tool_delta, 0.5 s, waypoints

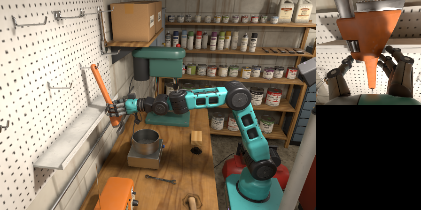R -202 445 899, -96 14 23, -22 3 -97, 54, tips 0 -40 122, 19 43 123, 0 28 124, -19 26 124. Camera 892, 0 44 90, 100 0 0

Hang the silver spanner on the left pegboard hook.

R500500499500500500552t500478501i500541487m500535499r500558486
